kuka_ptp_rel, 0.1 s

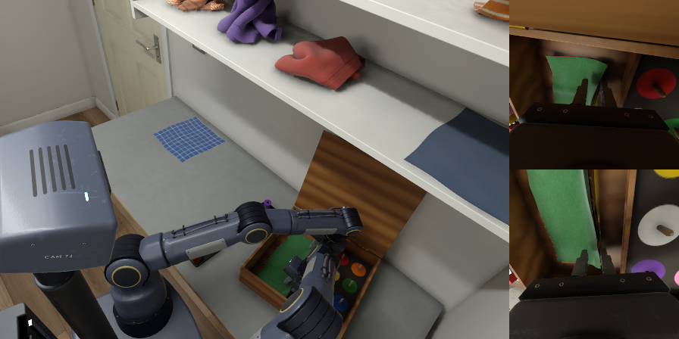R joints -20 54 1 82 -6 52 0, 497 20 840, -11 23 -97, 42 -87 -26, 23. L joints -18 80 -15 26 -15 90 43, 649 93 840, -12 23 -97, 44 -86 -26, 23. Torso joints 473. Base. Camera 74 -304 1835, 40 59 -70, 88 -47 10

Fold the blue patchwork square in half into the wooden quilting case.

R: PTP_REL {A1 -0.23, A2 -0.05, A3 -0.40, A4 -0.10, A5 -0.42, A6 0.16, A7 0.20}
L: PTP_REL {A1 0.05, A2 0.05, A3 0.28, A4 -0.28, A5 0.26, A6 -0.21, A7 0.02}
